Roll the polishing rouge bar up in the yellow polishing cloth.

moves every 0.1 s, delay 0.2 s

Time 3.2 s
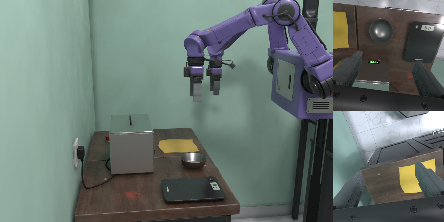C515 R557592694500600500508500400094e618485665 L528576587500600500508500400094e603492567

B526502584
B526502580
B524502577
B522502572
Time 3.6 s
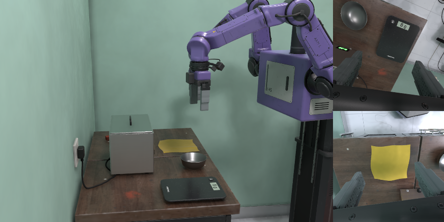C515 R532592665500600500532500405094e598485652 L529576555500600500532500405094e608492553

B521502567
B519502560
B517501553
B515501546
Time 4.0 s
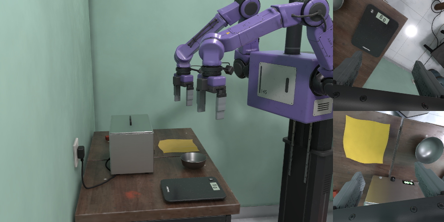C515 R517592637500600500551500414094e584485637 L537576528500600500551500414094e614492543

R501500502 B513501539
B510501532
L500499501 B507501523
L500499502 B504501515
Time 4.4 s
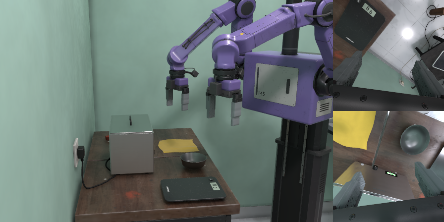C515 R510592618500600500562500421094e576485626 L544576513500600500562500421094e620492536

R500499502
hold
hold
hold
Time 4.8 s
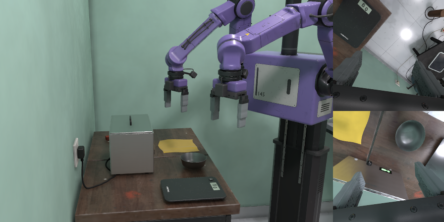C515 R509592613500600500564500424094e574485622 L547576509500600500564500424094e622492535

hold
R490495513501509502500 B500500500
R480490529501517505500
R469487544502524507500
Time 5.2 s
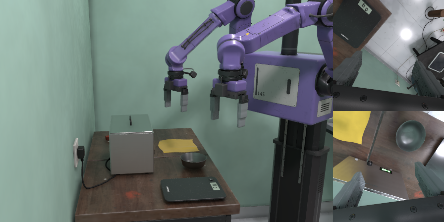C515 R509592613500600500564500423094e574485622 L547576509500600500564500424094e622492535

R464487551502525507500
R460490553502526507500e479504497
R458493554503526508500e473505497
R457497554503526508500e467507497
